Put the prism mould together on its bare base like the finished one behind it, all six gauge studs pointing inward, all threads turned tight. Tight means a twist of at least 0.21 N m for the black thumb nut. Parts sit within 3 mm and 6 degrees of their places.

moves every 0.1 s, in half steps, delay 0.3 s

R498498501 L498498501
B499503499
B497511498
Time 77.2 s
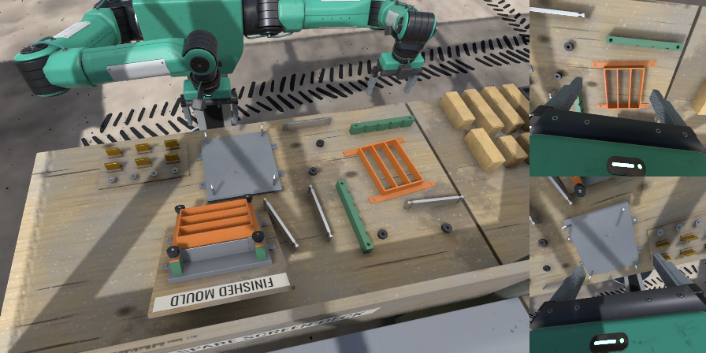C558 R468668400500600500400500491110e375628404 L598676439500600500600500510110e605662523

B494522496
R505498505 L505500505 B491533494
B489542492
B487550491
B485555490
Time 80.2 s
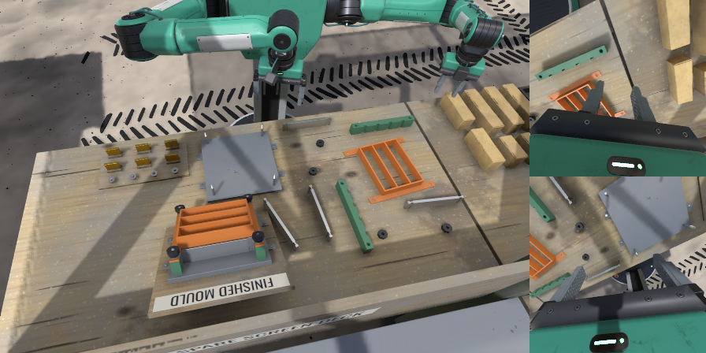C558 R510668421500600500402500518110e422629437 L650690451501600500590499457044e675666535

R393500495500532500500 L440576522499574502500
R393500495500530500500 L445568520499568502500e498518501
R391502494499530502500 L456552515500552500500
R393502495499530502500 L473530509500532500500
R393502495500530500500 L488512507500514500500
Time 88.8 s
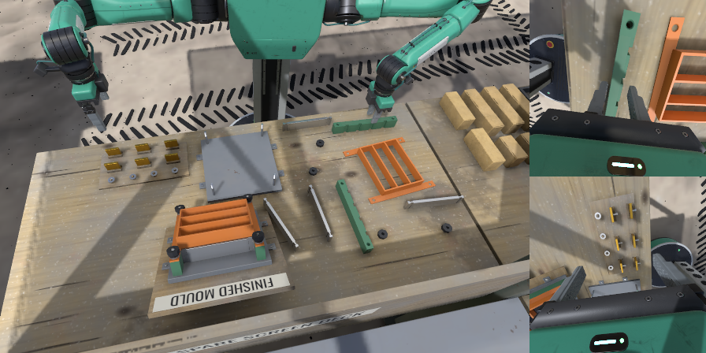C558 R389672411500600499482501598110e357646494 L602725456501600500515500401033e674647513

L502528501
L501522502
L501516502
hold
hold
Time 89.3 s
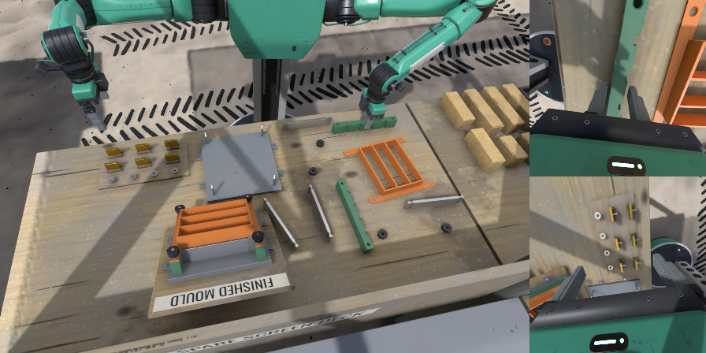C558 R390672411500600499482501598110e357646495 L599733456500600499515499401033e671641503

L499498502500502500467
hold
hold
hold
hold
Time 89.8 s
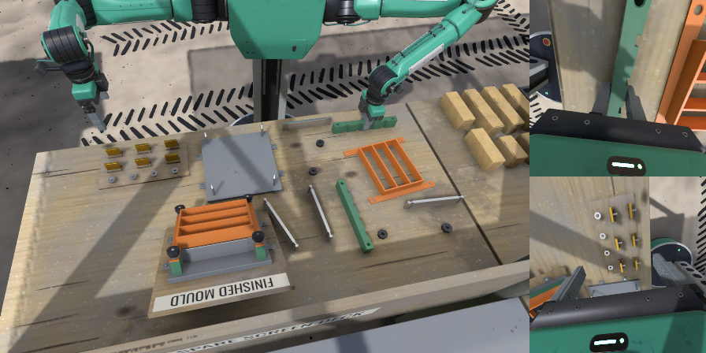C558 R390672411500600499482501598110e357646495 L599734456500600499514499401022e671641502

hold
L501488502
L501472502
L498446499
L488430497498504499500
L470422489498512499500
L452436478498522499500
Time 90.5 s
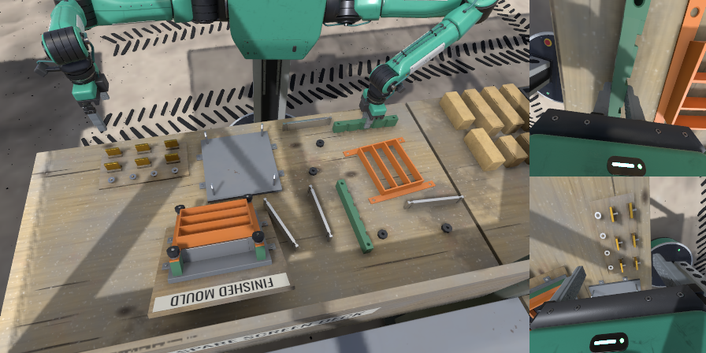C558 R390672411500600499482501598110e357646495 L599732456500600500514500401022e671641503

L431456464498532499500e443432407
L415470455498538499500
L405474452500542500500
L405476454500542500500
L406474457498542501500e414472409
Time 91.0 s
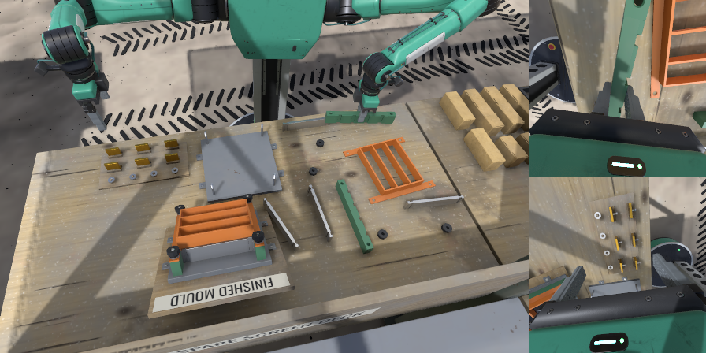C558 R390672411500600499482501598110e357646495 L589719451500600499498499400022e665629493

L405474454498542501500e415482418
L407474453498542501500e411486425
L407474453498542501500e413488434
L409474453498540499500e431522435
L426476462498534499500e462562443
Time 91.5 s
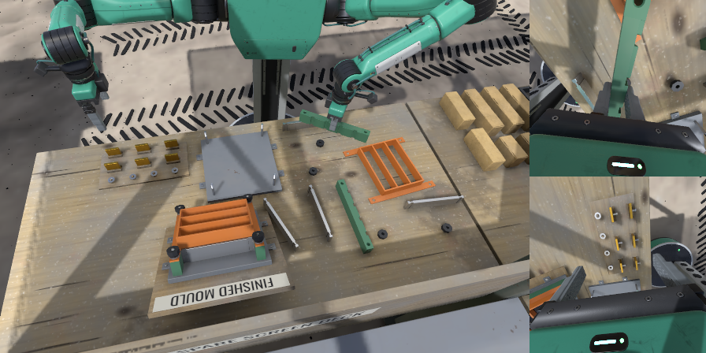C558 R390672411500600499482501598110e357646495 L560715436500600500455500411022e642617465

L460482480499520502500e488556468
Le502522492
hold
hold
hold
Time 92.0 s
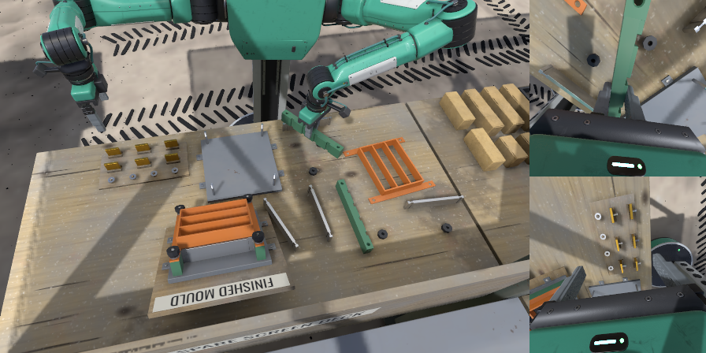C558 R389672411500600499482501598110e357646495 L541712427500600500431500428022e627625450

hold
L517486507e505482512
L535484514e518470526
L560482523e544480542
L580482531e566488559
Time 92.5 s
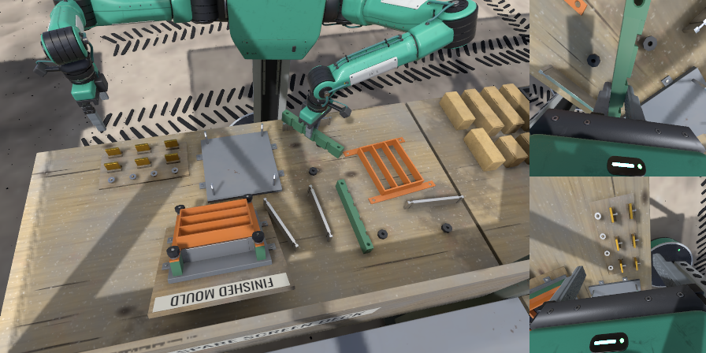C558 R389672411500600499482501598110e357646495 L542712427500600499431499428022e628625450

L593482533e567480571
L595482533e565484577
L592482535e564484583
L592482535e566496590
L592482535e571520593
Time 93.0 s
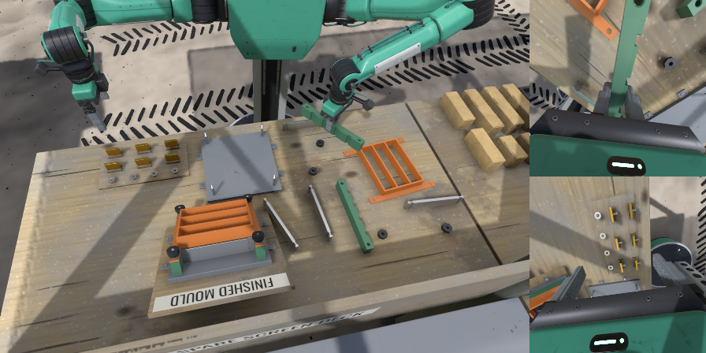C558 R390672411500600499482501598110e357646495 L562710434500600499431499428022e641620463

L592482535e572540598
L588482533e566550598
L577484528e554556588
L556486522e536544564
L534488514500498500500e518528538
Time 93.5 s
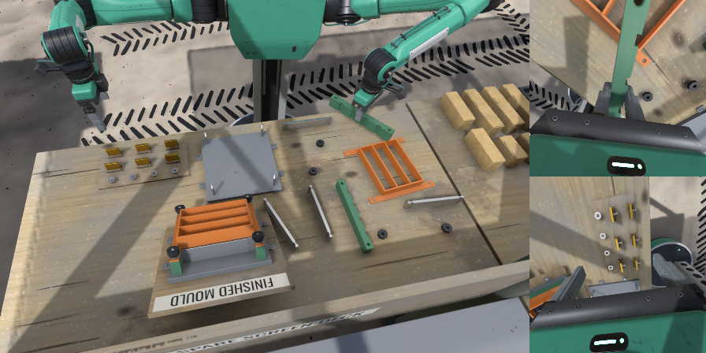C558 R390672411500600499482501598110e357646495 L588708443500600499431499428022e661624489

L515488506e509512519
L503488503500500500500e501500504
Le497494497
hold
hold
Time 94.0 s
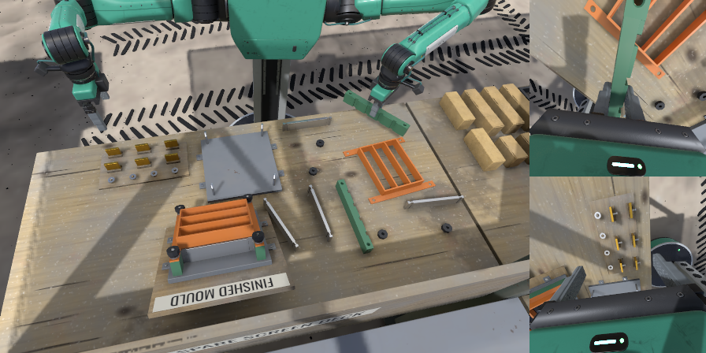C558 R390672411500600499482501598110e357646495 L599708446500600499432499427022e670635505

hold
hold
L499486504
hold
hold
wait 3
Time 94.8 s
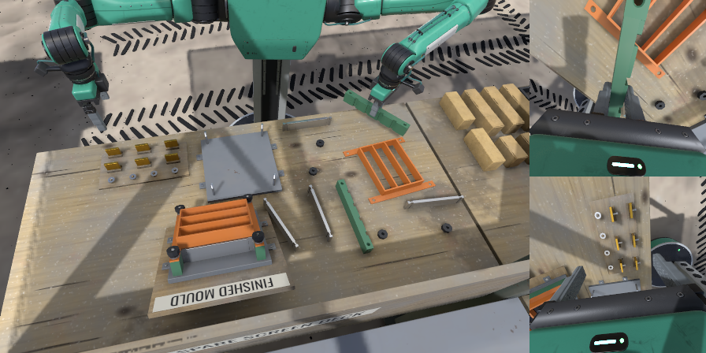C558 R390672411500600499482501598110e357646495 L599707447500600499431499427022e670635506

L503488503
L505486504500498500500e498496501
L507486504e500494506
L509486505500496500500e502496509
L513486506498496499500e501496513
L515486506498496499500e502498515
L515484506500494500500e502494515
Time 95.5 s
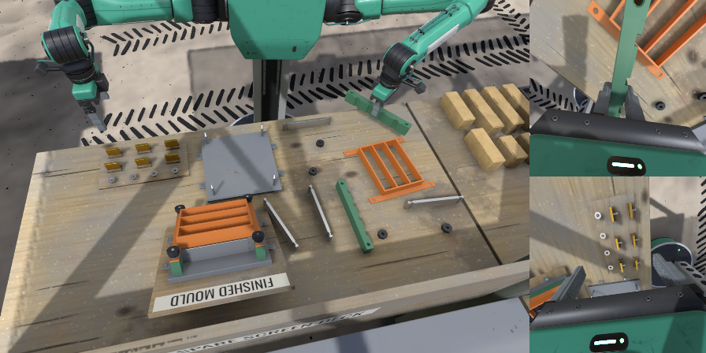C558 R390672411500600499482501598110e357646495 L601707447500600499432499426022e671635507

L515484506500494500500e502496515
L517486507500494500500e500496515
L518486509500494500500e501500517
L518486509500494500500e505504520
L518486509498494499500e501498519
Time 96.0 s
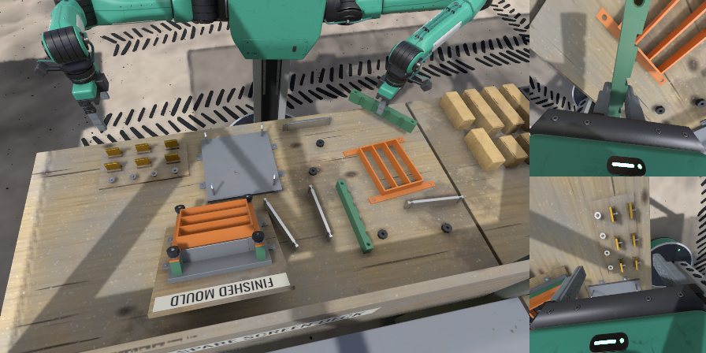C558 R390672411500600499482501598110e357646495 L605706448500600499436499423022e672636512

L518486509498492499500e502498521
L518488511500492500500e501500519
L518490511500494500500e501498519
L516490511500494500500e501500517
L515492513500492500500e502514515
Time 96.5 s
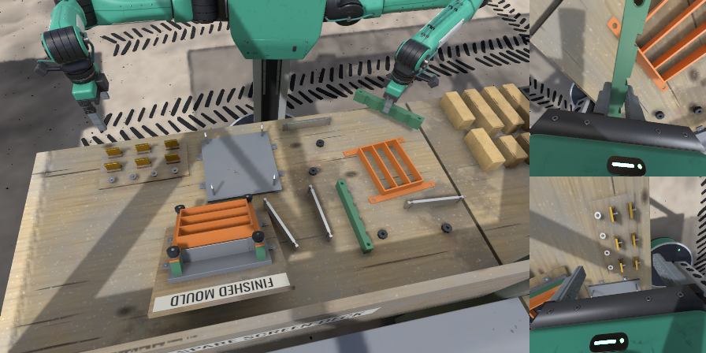C558 R390672411500600499482501598110e357646495 L611706450500600499442499419022e673638518

L513494514501492498500e510552515
L507494512e509576507
L504494509500496500500e506570502
Le501548502
Le499548498
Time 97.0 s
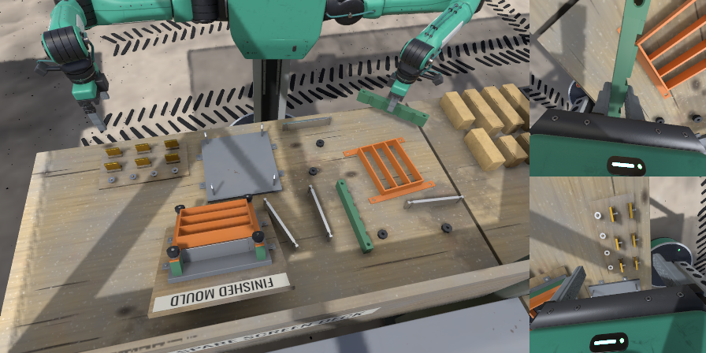C558 R390672411500600499482501598110e357646495 L615707452501600499448500415022e675646524

L495488503
L495492505e500522494
L495494505e502534492
L491494502
L489496503500504500500e500526485
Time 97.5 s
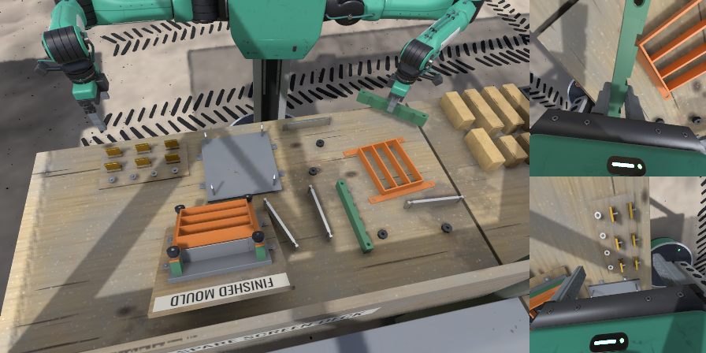C558 R390672411500600499482501598110e357646495 L615708453500600499449500414022e676656524

L487494502e501518484
L485492500498502499500e499518483
L484490498498504499500e498522479
L484490498500506500500e497516474
L483490495e499514475
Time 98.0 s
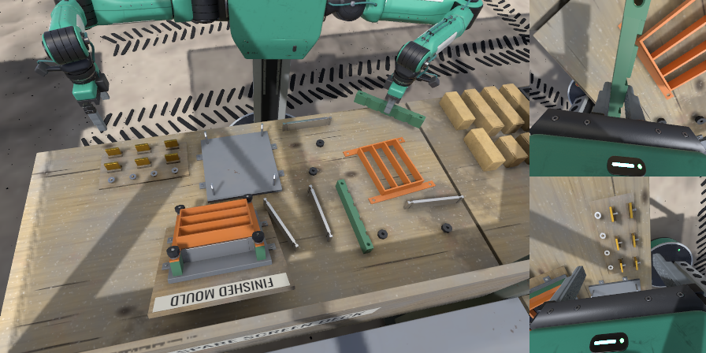C558 R390672411500600499482501598110e357646495 L613710453500600500448500414022e675660522

L483490495500504500500e497514474
L481488495500506500500e499508475
L481486495498508499500e497504474
L483486495498508499500e498498477
L482486497500506500500e498496477
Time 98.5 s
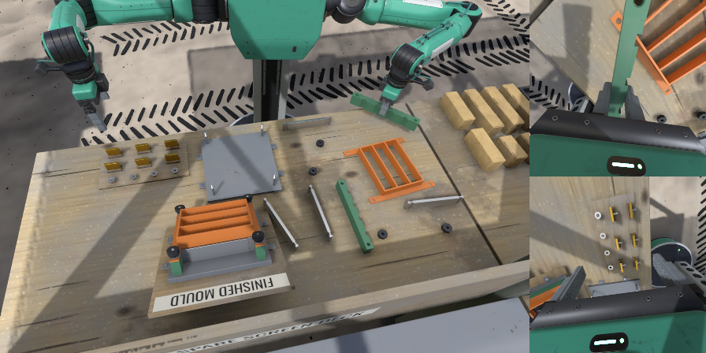C558 R390672411500600499482501598110e357646495 L609711451500600500445500417022e675664517

L483484495500506500500e498500477
L485484494500508500500e495496474
L487484494500506500500e498494479
L487482496500506500500e499492481
L488482499500506500500e499488483
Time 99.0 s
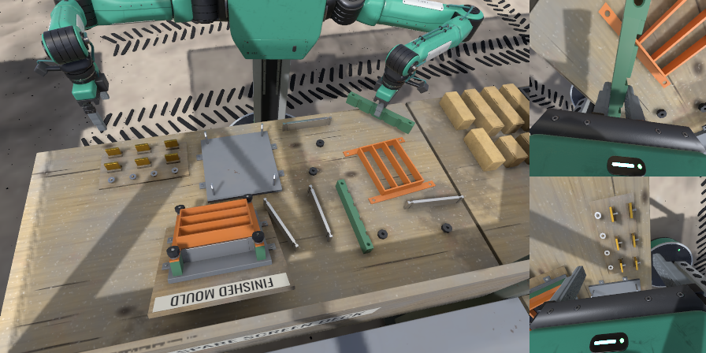C558 R390672411500600499482501598110e357646495 L604710449500600499439500421022e674664511

L490482497498504499500e498488485
L493484496498504499500e496492484
L494484498500504500500e498492487
L494484498500504500500e498488487
L494484498500504500500e499492489
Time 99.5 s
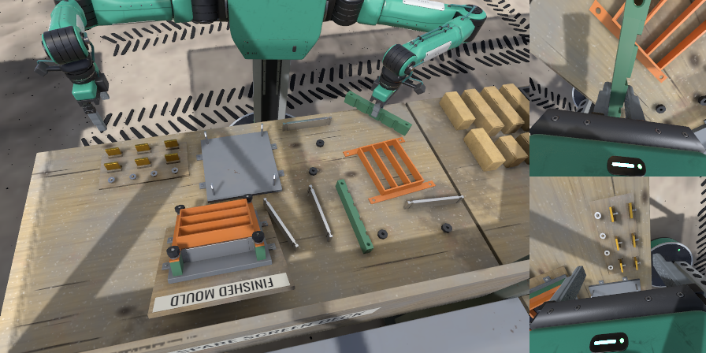C558 R390672411500600499482501598110e357646495 L602709447500600499435499424022e673661507

L496484501e500492492
L496484501500502500500e498492491
Le498494491
L498486501
hold
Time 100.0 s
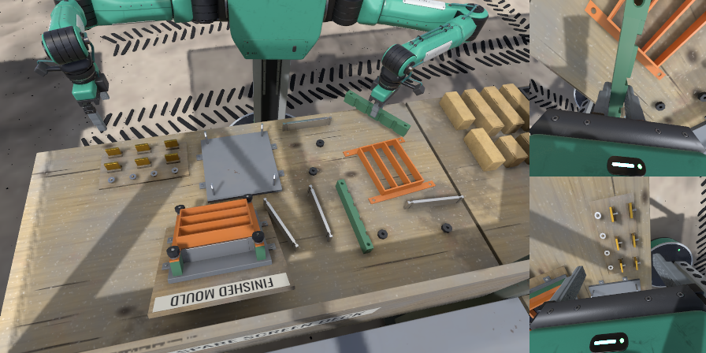C558 R390672411500600499482501598110e357646495 L600708446500600500432500426022e673659505

hold
hold
L482488497498504499500
L462490489498508499500
L436490477500512500500
L414490467500516500500e456498392
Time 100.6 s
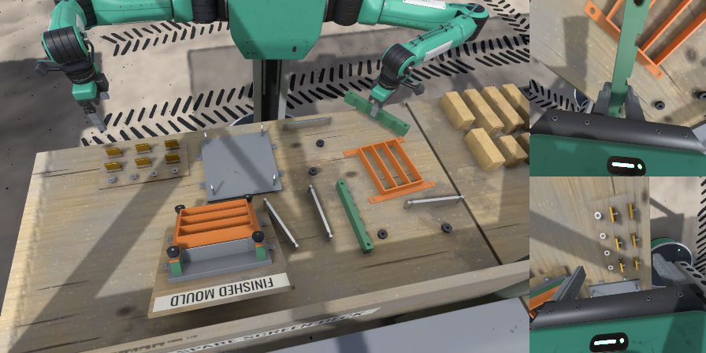C558 R390672411500600499482501598110e357646495 L600707446500600500432500427022e673658504

L402492464500518500500e446500385
L400490465500518500500e437498386
L403492468500518500500
L404490466498520499500
L404490466498518499500
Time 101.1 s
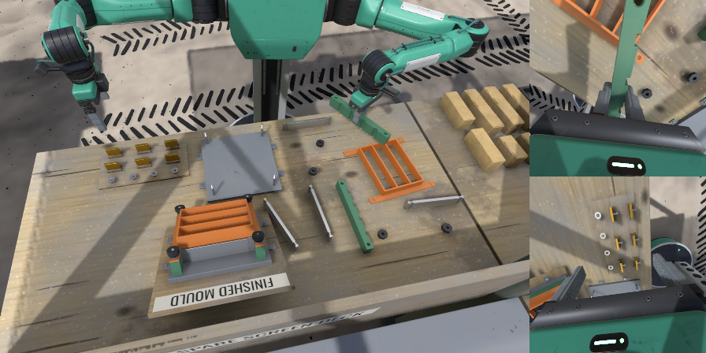C558 R390672411500600499482501598110e357646495 L581708438500600499423499436022e663659481

L404492466500518500500
L402492464499518502500
L402490464498518501500e409498432
Re501496496 L405490467498518499500e409496439
L404492466500518500500e406498444
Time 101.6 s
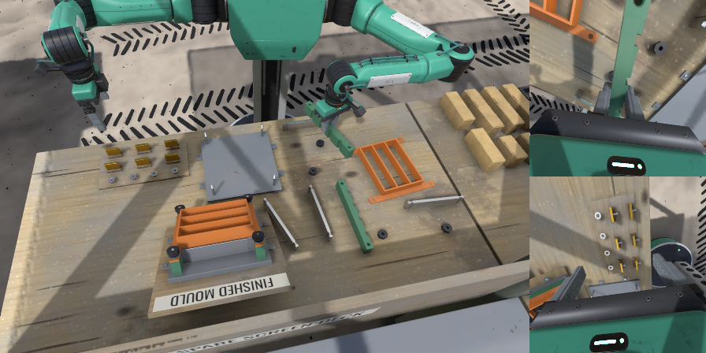C558 R390672411500600499482501598110e357646495 L554709428500600500413500450022e642661454

L406494465500518500500e404502452
L405488462498518501500e406492459
L406490465498518501500e406492465
L410490466500516500500e406496471
L421488471500514500500e414496480
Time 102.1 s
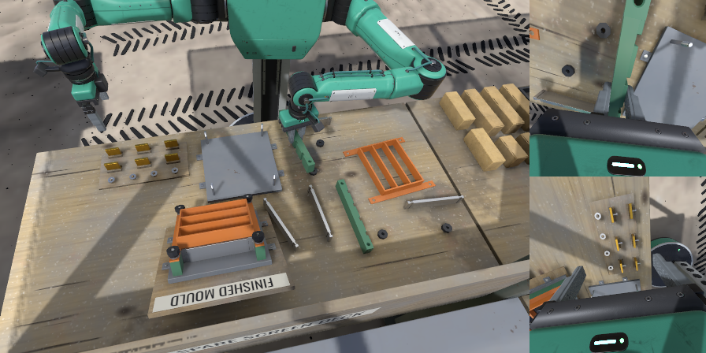C558 R389672411500600499482501598110e357645495 L526710417500600500406500467022e616661438

Re502496494 L440490479498512501500e435498486
L472490490e464500494
Re502506492 Le489502495
L506484500
hold
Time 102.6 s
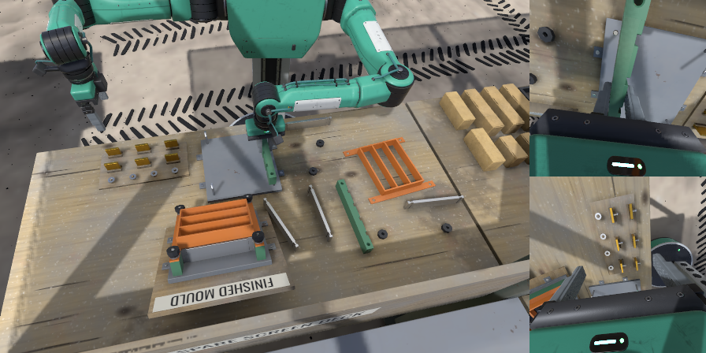C558 R389672411500600499482501598110e357645495 L503711408500600499402500482022e593661430

hold
L504486507
L508488515e502496501
Re502498494 L516488525e513494499
L520488533500498500500e516498502
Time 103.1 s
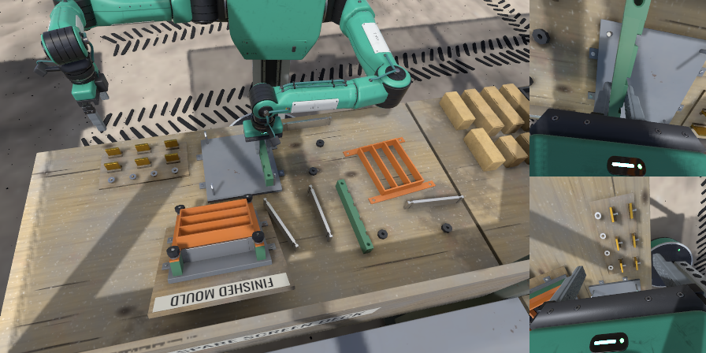C558 R389672411500600499482501598110e357646495 L502711407500600499402499482022e592661430

L521490535e520500504
L518488530e520494504
L514492525e510502503
Re502498494 L508496515e504504501
L504500507e500502500
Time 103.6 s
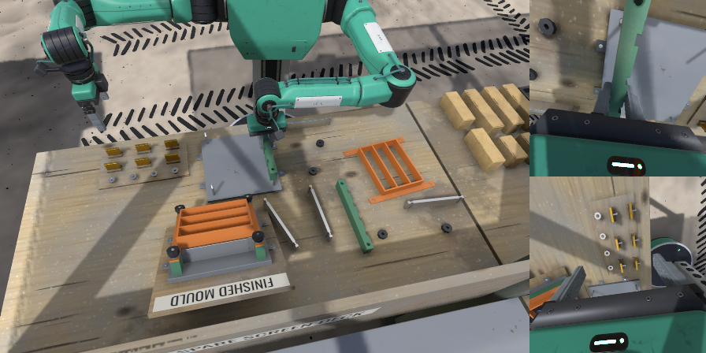C558 R389672411500600499482501598110e357646495 L505711413500600499402500481022e596661431

L503506505e500510500
L502510501e500506500
L503520503e500510500
Re502494494 L505530504e500518500
L505534504e499520502
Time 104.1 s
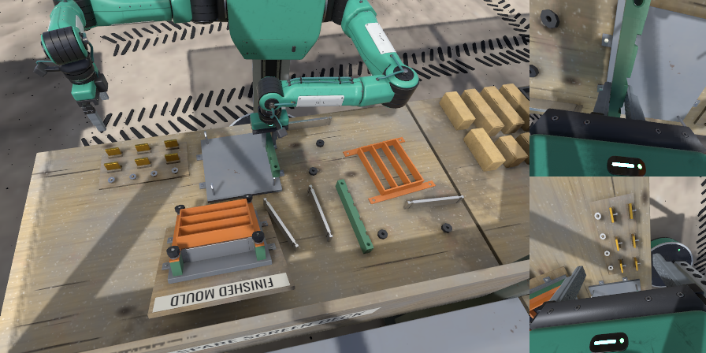C558 R389672411500600499482501598110e357646495 L507714416500600499402500481022e599663432

L505536504e498520501
L505536504501500498500e498520501
L505524504e498514501
L505512504e496510501
L505500504e498502499
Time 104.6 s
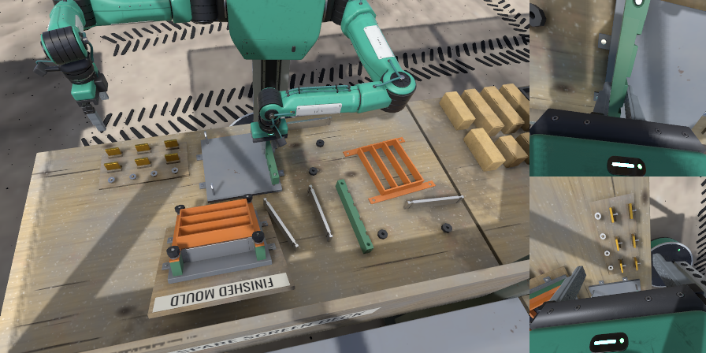C558 R389672411500600499482501598110e357646495 L507725416499600499402499481022e599669432

Le498500499
hold
hold
L505500504500500500510
L505500504501500498509
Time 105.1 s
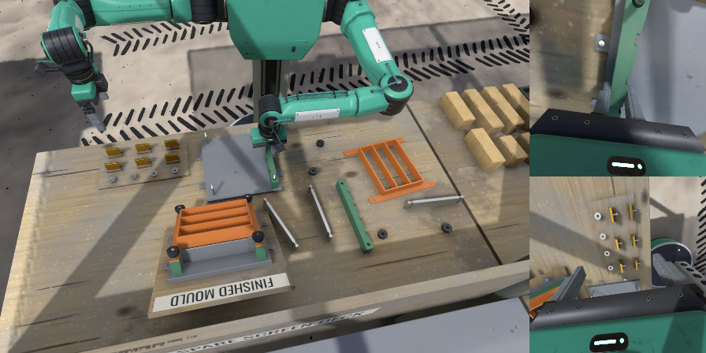C558 R389672411500600499482501598110e357646495 L507731416500600499402499481022e599672433

hold
hold
hold
hold
hold
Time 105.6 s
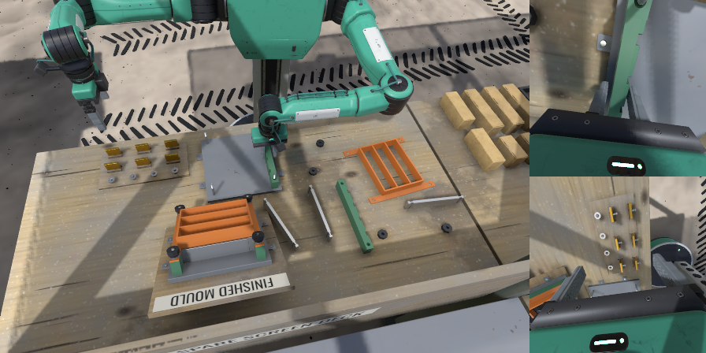C558 R390672412500600499482501598110e357645495 L508730417500600499402500481031e599672433

hold
hold
L504498501
L504498499
L504498501
hold
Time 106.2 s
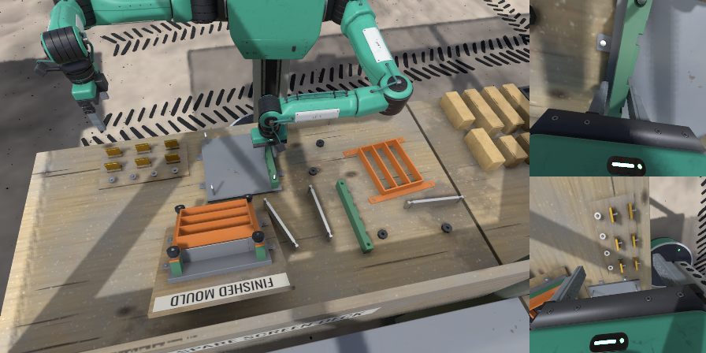C558 R389672411500600499482501598110e357645495 L507731417501600499402500481031e598672433

hold
hold
L501490502
L502478501
L505466497e501480498
L513460491499500502513e511472499
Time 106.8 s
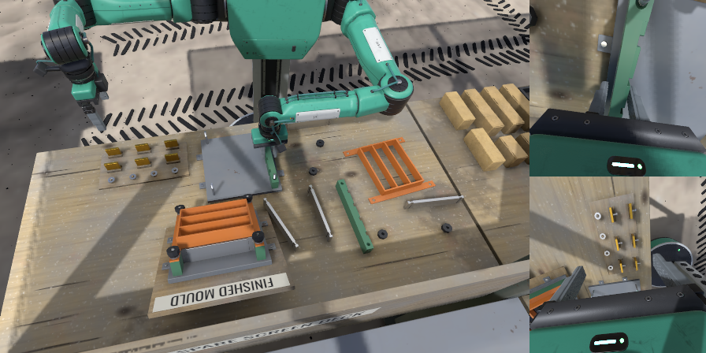C558 R389672411500600499482501598110e357645495 L508731417501600499402500481031e599672433

L532468474e526478503
L552478455
L568486438500498500500
L574494430
L577496426500498500500
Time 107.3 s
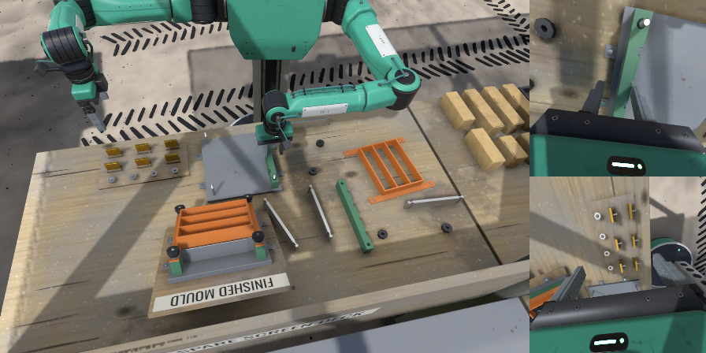C558 R389672411500600499482501598110e357646495 L513723412500600499402499481044e602667433

L577496426500498500500
L579496427
L579494427500498500500
L579494427e517490507
L577496426
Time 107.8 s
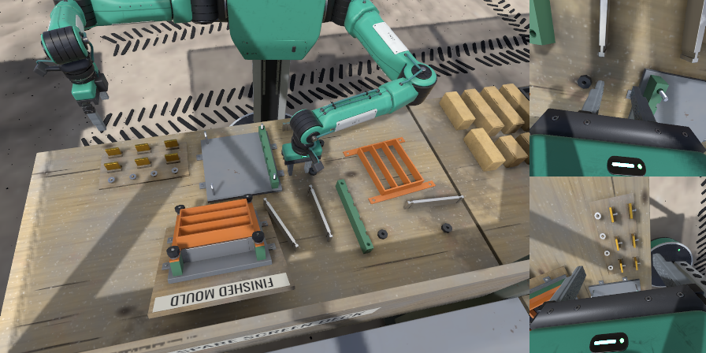C558 R389672411500600499482501598110e357646495 L533721392500600500402500479044e614665437

L577496426498498499500
L580496425
L577494426
L577492428498498499500
L574492430
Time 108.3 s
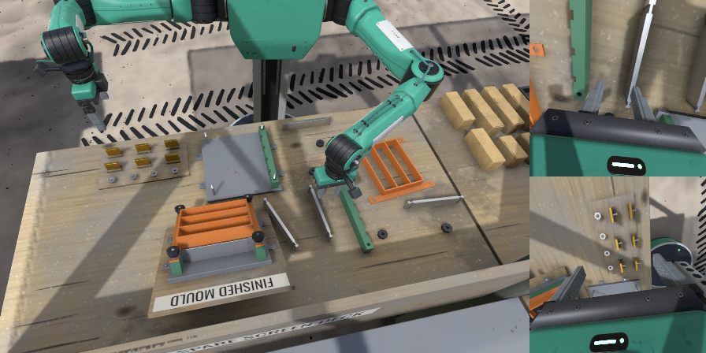C558 R389672411500600499482501598110e357646495 L555721371500600500403500478044e619664439

L569494434
L551496452e467492484
L531496471498498499500
L514496487
hold
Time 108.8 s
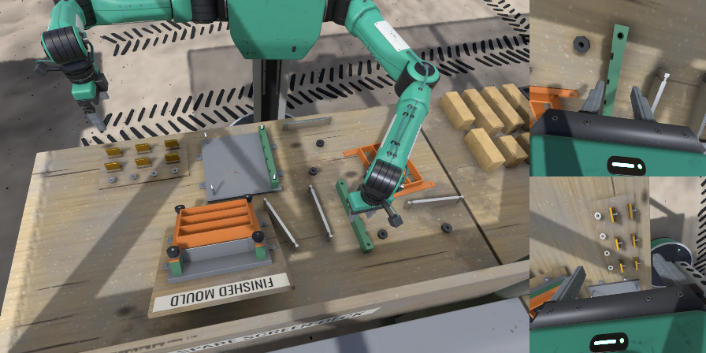C558 R389672411500600499482501598110e357646495 L576720352500600500403500477044e615663437

hold
L499502510500500500489
L498506522
L494514536
L490518543
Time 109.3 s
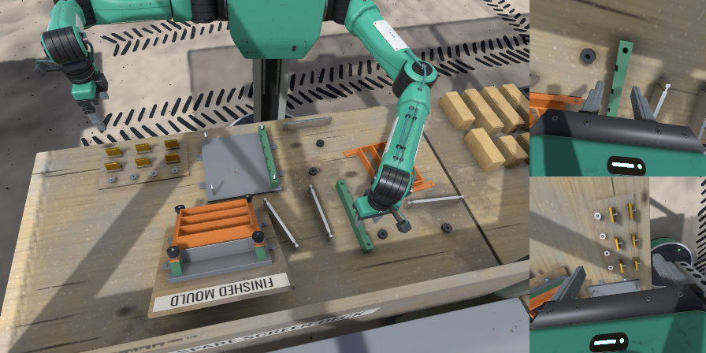C558 R389672411500600499482501598110e357645495 L578719349500600500403500476042e612662436

L491522545500502500500
L490524543
L493526531
L498528516e503510503
L500532508
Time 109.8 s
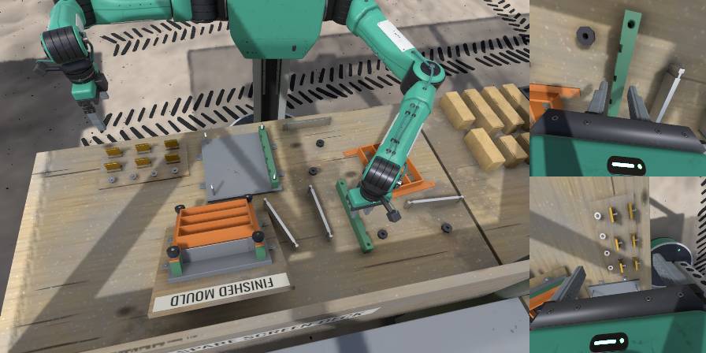C558 R389672411500600499482501598110e357645495 L576725359500600499403500477033e620665440

L501530504
L501524502
L501516502
hold
L502500501
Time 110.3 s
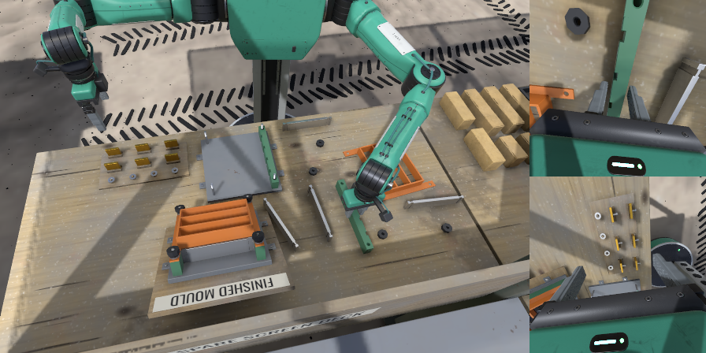C558 R389672411500600499482501598110e357646495 L575733362500600500403500477033e623669441

L502498501500500500467
hold
hold
hold
L501498502
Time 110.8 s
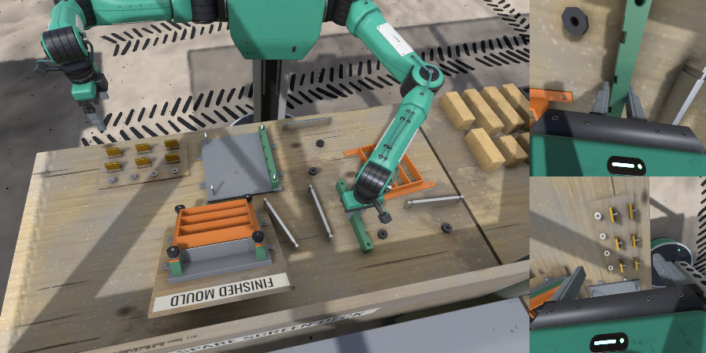C558 R389672411500600499482501598110e357646495 L575735362500600500403500477022e622670441

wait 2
L501486502
L501470502
L499444504
L492418506498500501500
L473406515e495464495
L451414526e486462490
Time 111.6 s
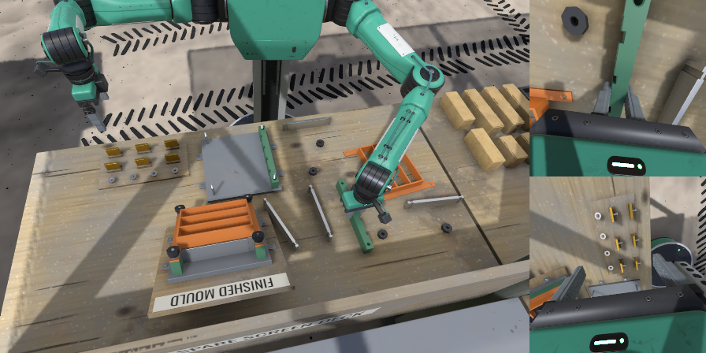C558 R390672411500600499482501598110e357646495 L575734362500600500403500477022e623670441

L431428532e475470485
L419440537500502500500e468480482
L412440539e462480481
L413440542e462476481
L413440544e455472481
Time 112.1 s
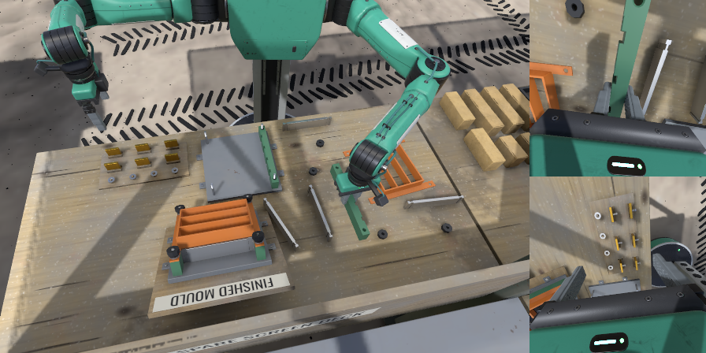C558 R390672411500600499482501598110e357646495 L565716366500600499403500476022e622661440

L413442542499502502500e450474479
L414442540e447478481
L414442540500502500500e441474481
L413450544e438478482
L411462543e436486484
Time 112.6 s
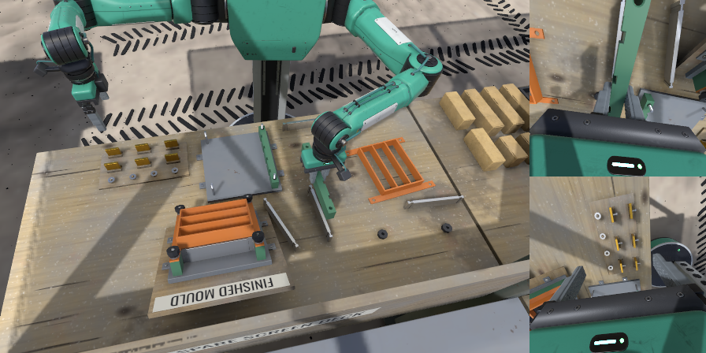C558 R389672411500600499482501598110e357646495 L540703377500600500403500477022e612655436

L408474545499502502500e432488485
L406484546e430490488
L406490544498502499500e424498489
Re502500492 L404492545e419498491
L407500548500502500500e420496496
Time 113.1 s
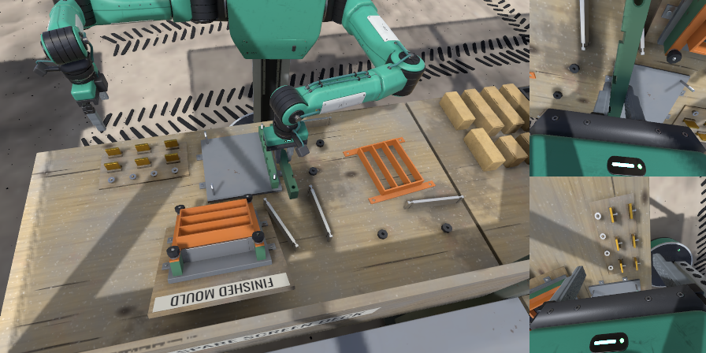C558 R389672411500600499482501598110e357645495 L514693388499600500402499478022e596651431

L408508546e419504500
L411514541499502502500e423512501
L418526541e426516504
L436538534500502500500e434522506
Re502504494 L455548525e451530505
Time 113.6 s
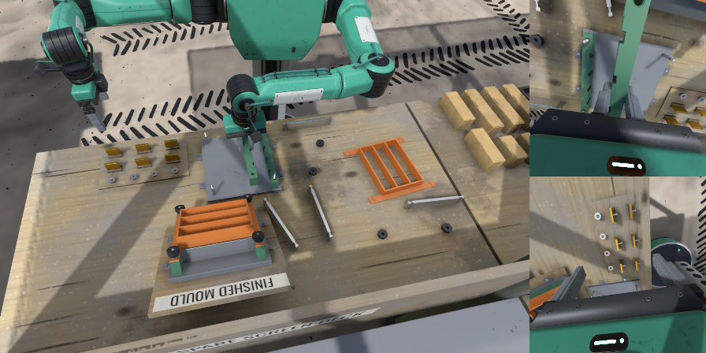C558 R389672411500600499482501598110e357646495 L487696399500600500402500479022e575651429

L478538510e474524503
L498524506e491516502
L507510504e498508499
Le499498502
hold
